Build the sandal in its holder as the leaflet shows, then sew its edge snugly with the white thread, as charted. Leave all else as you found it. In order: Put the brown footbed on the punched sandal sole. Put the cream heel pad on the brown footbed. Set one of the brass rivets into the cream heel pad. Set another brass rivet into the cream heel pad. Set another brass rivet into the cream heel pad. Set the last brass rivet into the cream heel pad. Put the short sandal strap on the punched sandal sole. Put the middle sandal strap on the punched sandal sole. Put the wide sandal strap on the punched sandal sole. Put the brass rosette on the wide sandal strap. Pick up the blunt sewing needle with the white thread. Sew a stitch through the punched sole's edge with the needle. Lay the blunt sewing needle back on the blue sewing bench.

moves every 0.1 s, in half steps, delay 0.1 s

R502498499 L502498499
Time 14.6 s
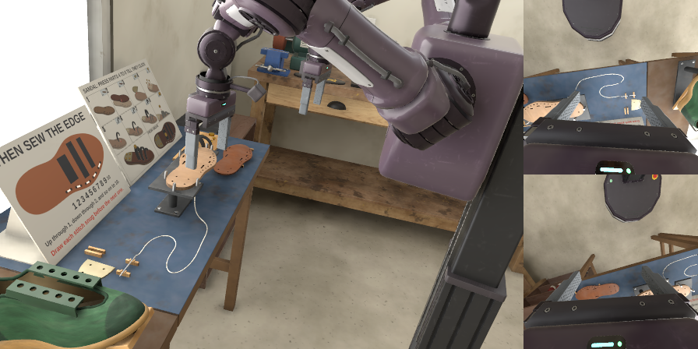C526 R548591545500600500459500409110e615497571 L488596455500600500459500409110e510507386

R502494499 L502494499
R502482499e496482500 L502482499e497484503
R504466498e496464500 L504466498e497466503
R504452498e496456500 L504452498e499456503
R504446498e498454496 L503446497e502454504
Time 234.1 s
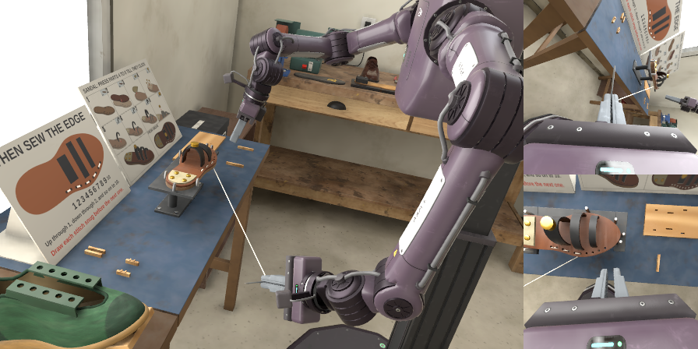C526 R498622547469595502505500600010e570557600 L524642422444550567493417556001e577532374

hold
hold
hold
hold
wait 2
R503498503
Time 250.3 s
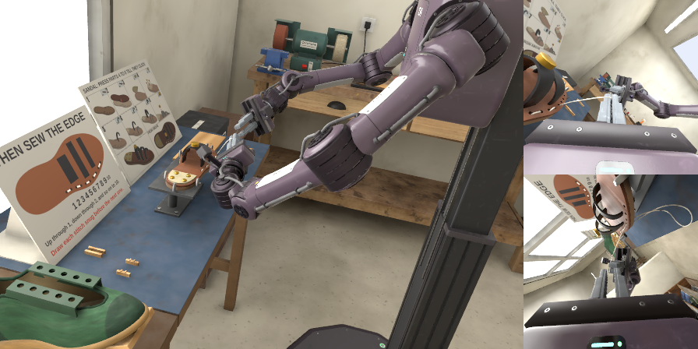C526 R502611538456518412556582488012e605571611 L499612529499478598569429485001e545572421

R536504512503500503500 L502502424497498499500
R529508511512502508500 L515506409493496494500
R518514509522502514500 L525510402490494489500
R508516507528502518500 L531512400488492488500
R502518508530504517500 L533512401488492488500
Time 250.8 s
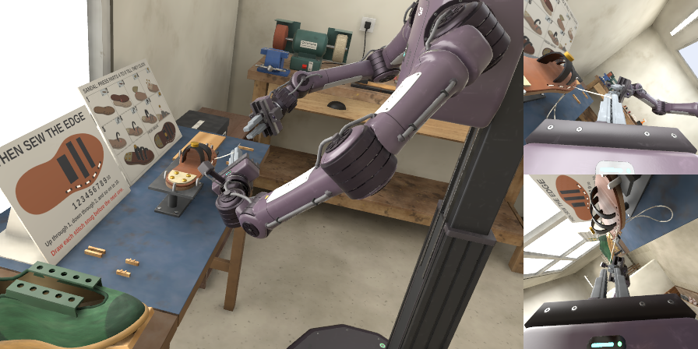C526 R508614541453525415550587498012e611568614 L503615507494485599565425492001e550566406

R500520509533504518500 L536514402487492486500
R500520509533502518500 L538514401487492486500e530452442
R498520510533502518500 L536514402488492488500
R498520510533504518500 L534514403488492488500
R499518512531504519500 L536514402487492486500
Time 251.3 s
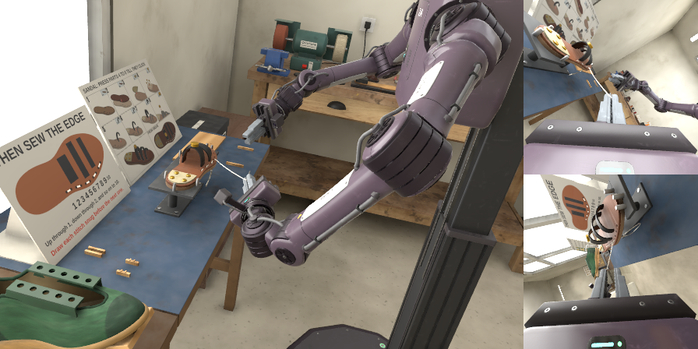C526 R507620543445541427535590524012e613565617 L512619480485499599555417508001e559553388

R499518512531504519500 L536514402485492487500
R501520511533502518500 L538514401485492487500
R501518511533502518500 L537514404488492488500
R499516512531504519500 L534514407488492488500
R499518512530504517500 L528510419489494490500
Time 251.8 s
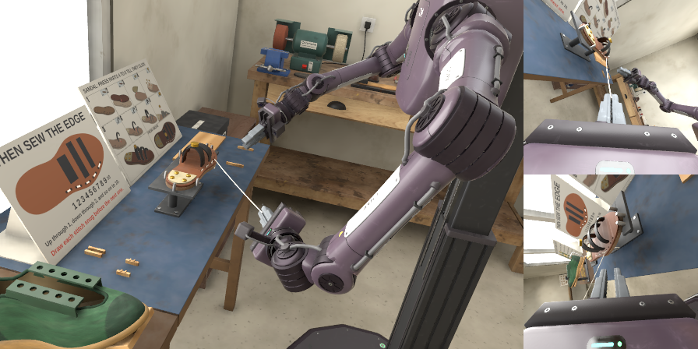C526 R506625546435550443520584550012e615564617 L521623452477514596543413523001e570540377

R499518512532504516500 L524506438492496493500
R499518512533504518500 L518504458496496495500
R497516512531504519500 L512502474
R497516512531502519500 L507498486
R497514512531502519500
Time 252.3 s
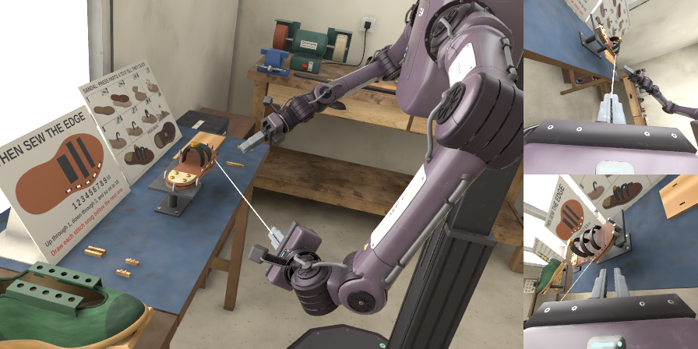C526 R505630549425553461509568573012e617566616 L526625439475521595538412529001e574535375

R498514510533504518500
R497514508533504518500
R494514507531504519500
R492516506531504519500
R490518502531504519500
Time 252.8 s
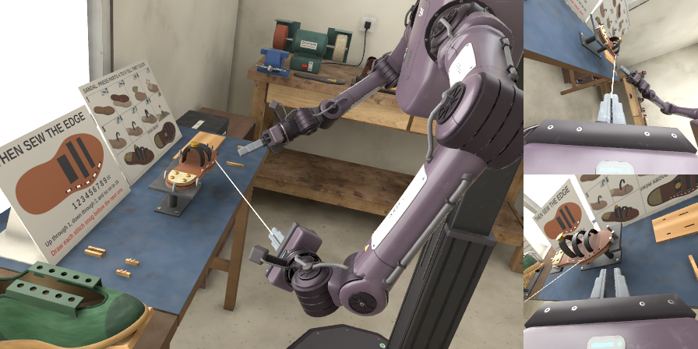C526 R503634551415548479502543590012e618571612 L526624438475520595538412529001e574535375

R487518501533502518500
R487518500533502518500
R484516499532504521500
R483516497531504519500
R482516495533504518500
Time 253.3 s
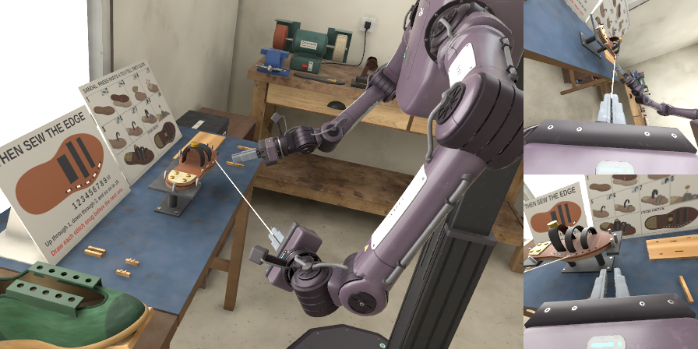C526 R499640551407537494499514599012e614580602 L526624438475520595538412529001e574535375

R488512497525502515500
hold
R501498502
R503498501500500500500
hold
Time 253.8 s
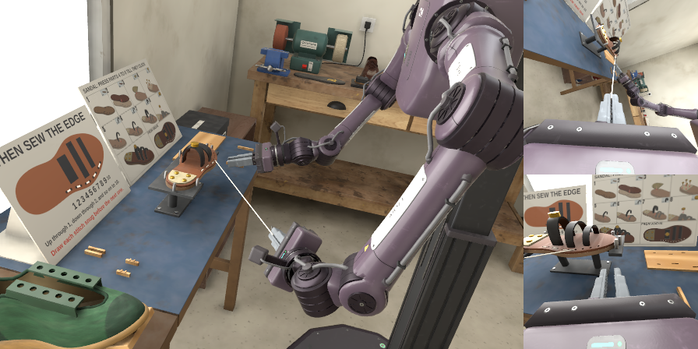C526 R496642550404529500500500600012e611585595 L526624438475520595538412529001e574535375

hold
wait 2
R502500504
R503500505 L503498503
hold
hold
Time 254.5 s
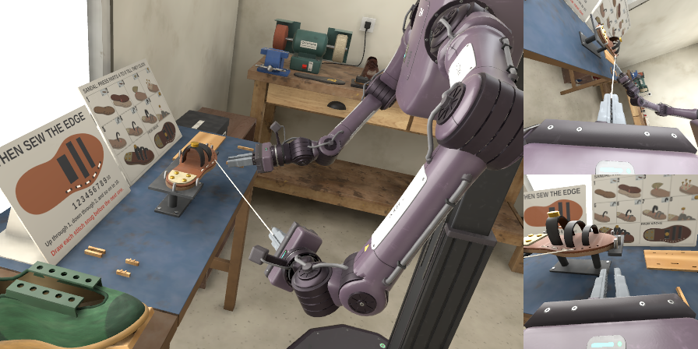C526 R496642551404529500500500600012e611585596 L526624438475520595538412529001e574535375

hold
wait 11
L493496528489500501500
L481494555479498499500
L474490578471498498500
L473490590464498499500
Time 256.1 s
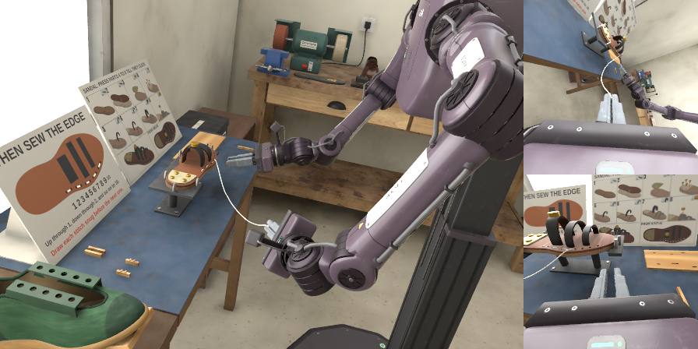C526 R496642550404529500500500600012e611585596 L523624446474530592537415538001e575531374

L472490592462498500500
L472490592462498500500
L470490593462498500500
L470490591462498500500
L470488591462498500500
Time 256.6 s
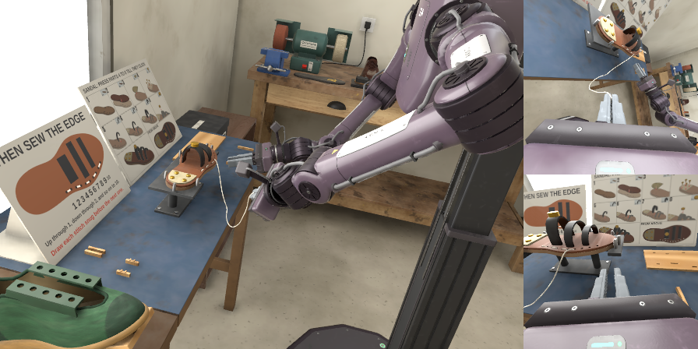C526 R496642551404529500500500600012e611585596 L514622472472559576536433565001e572530374

L469488589462498500500e419542544
L471488589462498500500
L469486589462496500500
L471486589462496498500
L471486589462498500500
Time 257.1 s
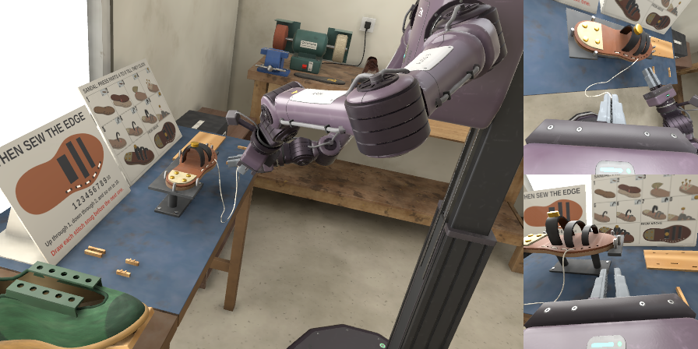C526 R496642551404529500500500600012e611585596 L505618497471582550534460585001e550541389

L469486589462498500500
L471486589462496500500e409492670
L472484588462496500500e429474679
L473488585464498499500e451452679
L472494577473498499500e473442651
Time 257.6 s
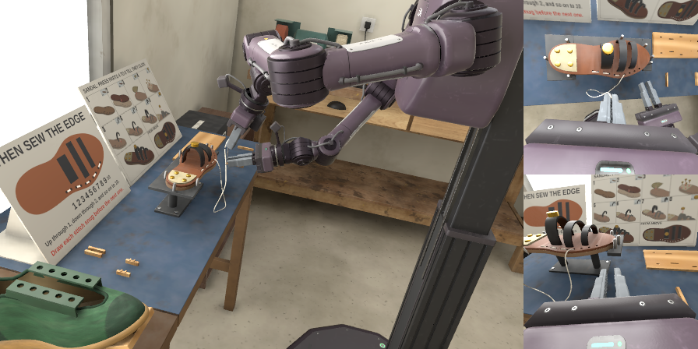C526 R496642551404529500500500600012e611585596 L496615521471594519532491594001e524542430

L469502565487498501500e494460615
L469508552496500502500
L474510539
L485506520
hold
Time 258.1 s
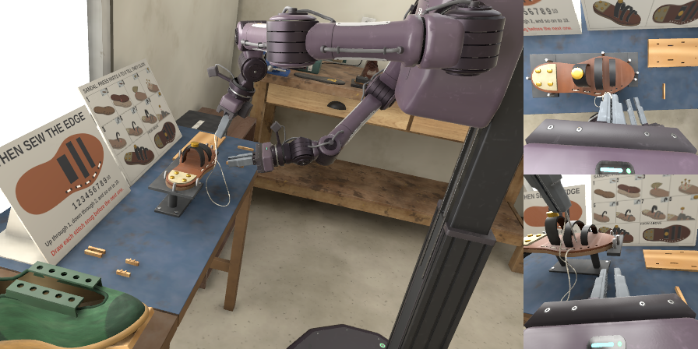C526 R496642551404529500500500600012e611585596 L488616537470595509531500595001e522534459

hold
hold
hold
R501498497
R500498496 L502500495
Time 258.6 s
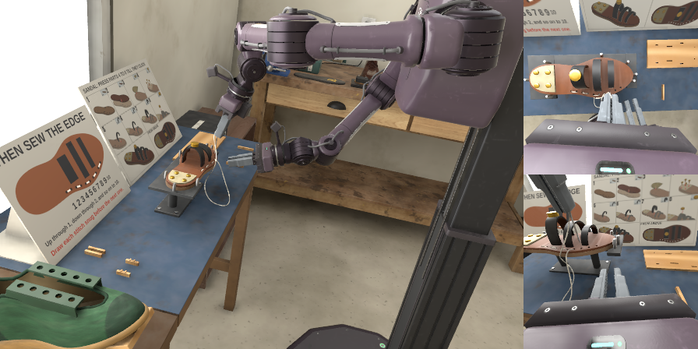C526 R496642551404529500500500600012e611585596 L488616537470595510531500595001e522534460

hold
hold
hold
hold
hold
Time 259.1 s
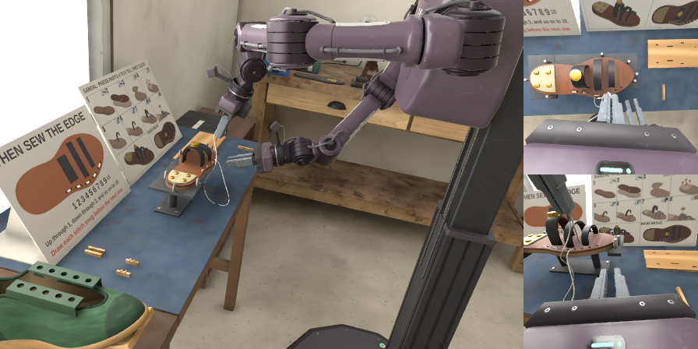C526 R496642551404529500500500600012e611585595 L488617537470595510531500595001e522534459

hold
hold
hold
hold
hold
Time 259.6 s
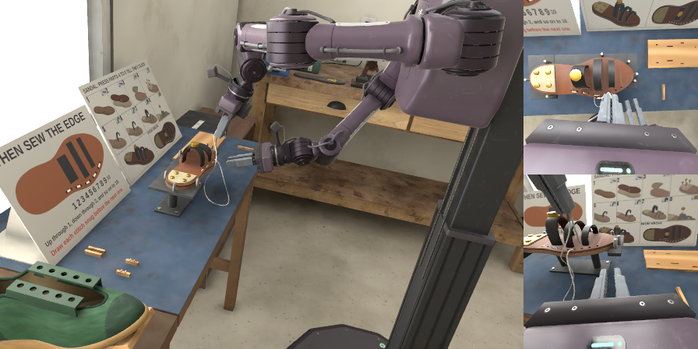C526 R496642551404529500500500600012e611585595 L488617537470595510531500595001e522534459

R477498480 L502504499499500498500
R455498464 L502508499
R456498457 L501510497
R469498457 L500508496
R485498458 L503508497
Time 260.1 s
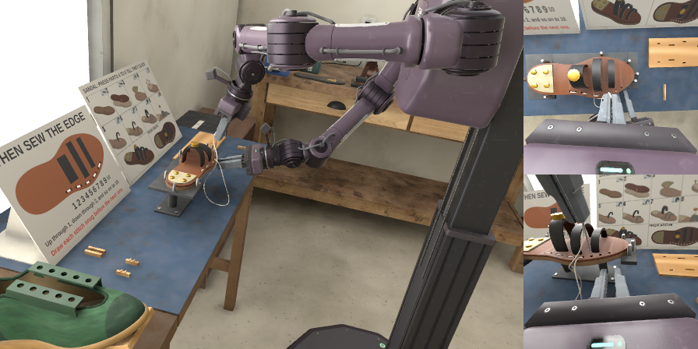C526 R488642544404529500500500600012e605587590 L488619537471595509531500595001e522535460

R492496464 L505508497
R498498477 L504510500
L502510499
R502498499
hold
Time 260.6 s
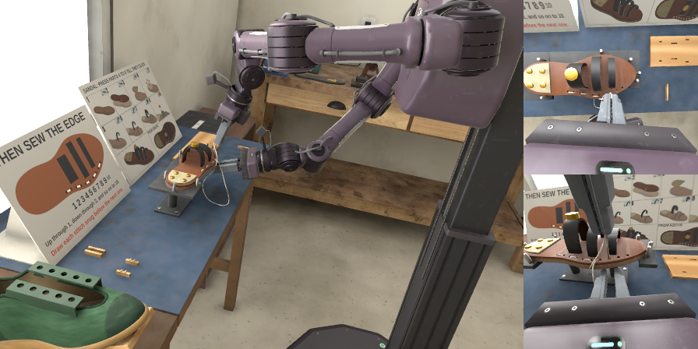C526 R486642537404529500500500600012e602589584 L488622537471595509531500595001e523536461

R502498499
hold
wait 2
L502510499
L502522499
L504528498
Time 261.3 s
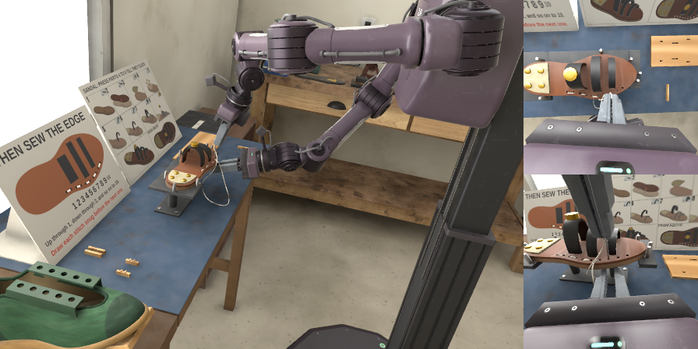C526 R486642538404529500500500600012e602589584 L488623537471595509531500595001e523537461

L504528498
L504526498
L501522497
L501512497
hold
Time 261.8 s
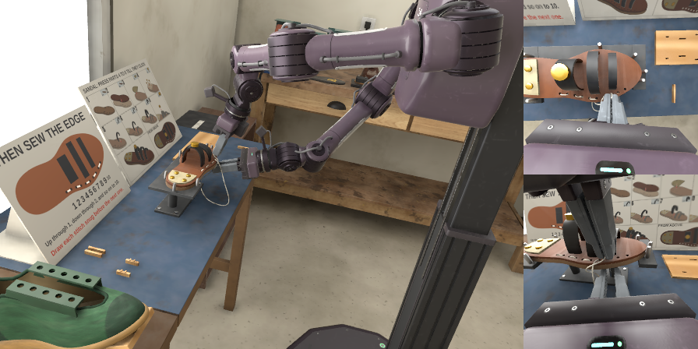C526 R486642538404529500500500600012e602589584 L488630537471595509531500595001e524540462

hold
R502498499500502500488
hold
hold
hold
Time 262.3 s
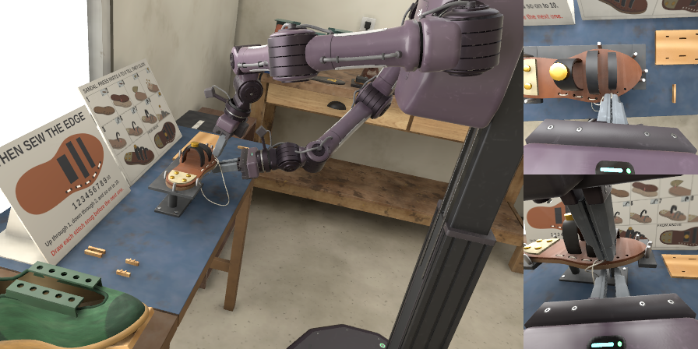C526 R486642538404529501501500600010e602589584 L488631537471595509531500595001e524541462

hold
hold
L503500497500500500510
L503500497500500500508
hold
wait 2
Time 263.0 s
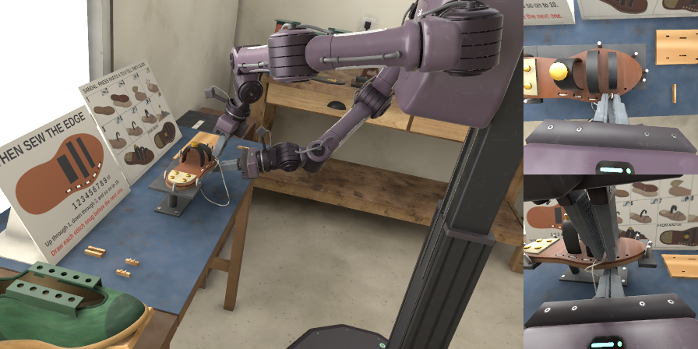C526 R486642538404529501501500600001e602589584 L488631537471595509531500595009e524541462

hold
R501502497 L504494498
R501516497 L513474499502498499500
R501530497 L521456497502492499508
R504538498 L522460496505482496500
R504540498 L524470500509472491514
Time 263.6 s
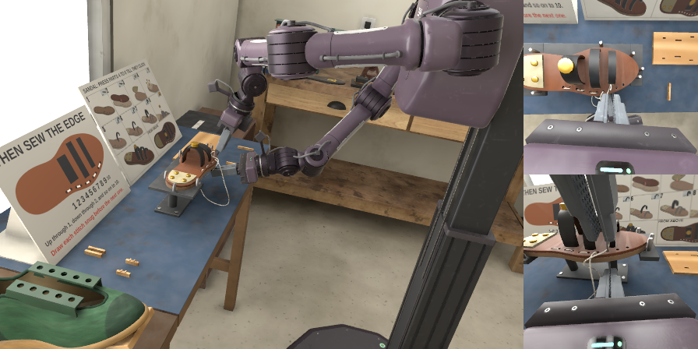C526 R486646538404529501501500600001e602590582 L491625537472595509527499596009e523539460

R502536499 L524478500510466489500
R505530497 L523484502510466489517
R529510495 L521490503510466489500
R550492494498500501500 L520496504510466489500
R543486498485500500500 L518500505510468489500
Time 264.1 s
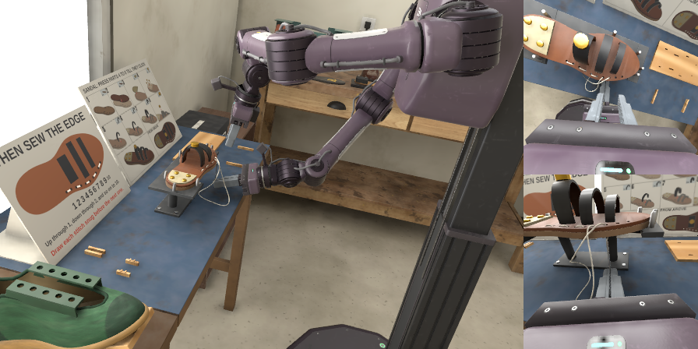C526 R490653537404529501501500600001e602591578 L496621538478597511495488599026e523540459

R525488497470500501500 L516502506510468489500
R514490496461502502500 L513506505510466489500
R511490495461502502500 L511508506510466489500
R513488494461502502500 L513512505510466489500
R513484494461502502500 L514510507510466489500
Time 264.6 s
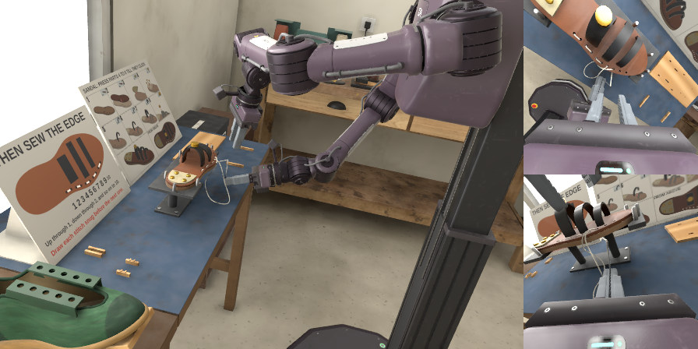C526 R496651536404527493502530595001e609591583 L500622540485598514462481591026e525545458

R514486496461500502500 L514510507510466489500
R514486496461500502500 L511510506511468490500
R514486496463502502500 L511510506511468490500
R513486494463502502500 L511510506510466489500
R514486496461502502500 L513510505510466489500
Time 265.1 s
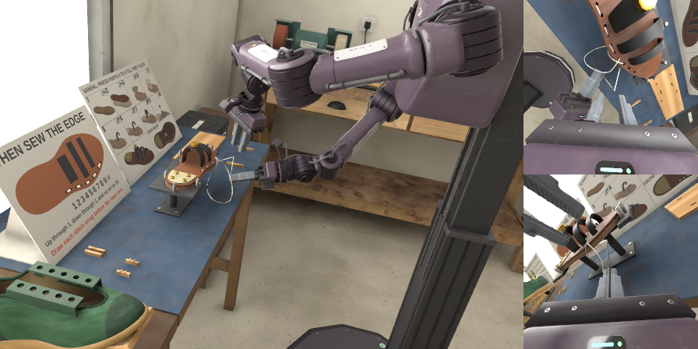C526 R499647535403521485502563578001e615591585 L503625542490597520434478571026e526550457

R514486496461502502500 L511510506510466489500
R514484496463502502500 L511510506510466489500
R514486496463500502500 L511510506511466490500
R512486497461500502500 L512510508511468490500
R514486496461502502500 L512510508510468489500
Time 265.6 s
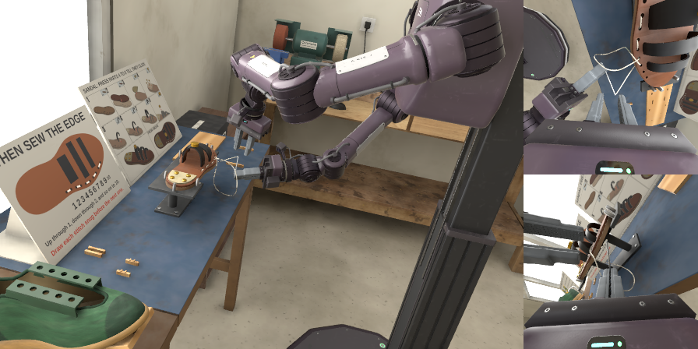C526 R502644535403513480502587550001e620591585 L506629544492596527412481544026e529556454

R514484496461502502500 L511510506510466489500
R514484498463502502500 L510510507511466490500
R514484496463502502500 L511510506511466490500
R512486497463500502500 L510510507508468490500
R508490498478500501500 L506518504506482493500
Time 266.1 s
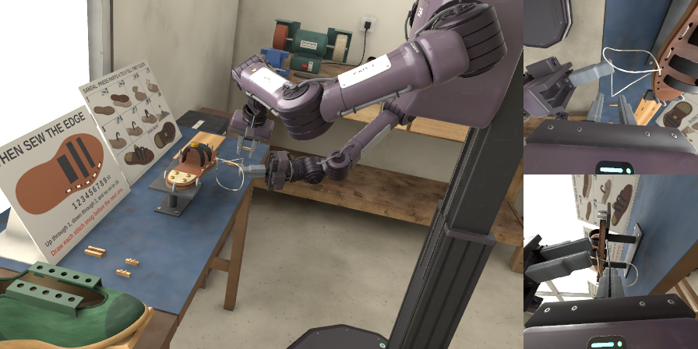C526 R506640534402504478501599515001e625591583 L508632546492594533401488511026e532563451

R504496500494500501500 L502524504
L498528501
L498524501
L500514500
hold
